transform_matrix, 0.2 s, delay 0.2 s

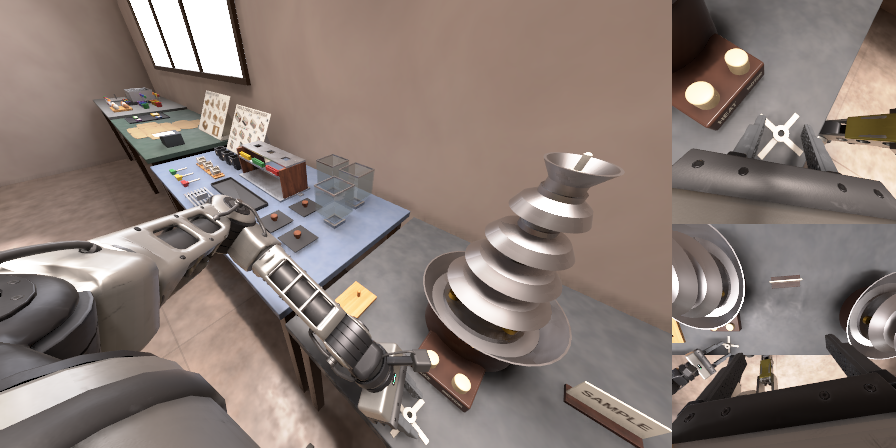R 387 -309 362, 0 0 -100, 0 -100 0, 110. L 286 -16 47, 9 -64 -77, -99 -14 0, 50. Base. Head 31 38. Camera 114 45 574, 67 41 -61, 52 -85 0
right matrix: 1.000 0.000 0.000 0.387 0.000 -1.000 0.001 -0.309 0.000 -0.001 -1.000 0.362; gripper: 0.110
left matrix: 0.109 -0.990 0.088 0.286 -0.759 -0.139 -0.636 -0.016 0.642 0.003 -0.767 0.047; gripper: 0.050
base: 0.000 0.000 0.000
head: 0.549 0.660

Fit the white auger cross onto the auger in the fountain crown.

left matrix: 0.108 -0.990 0.088 0.286 -0.758 -0.140 -0.637 -0.016 0.643 0.002 -0.766 0.024
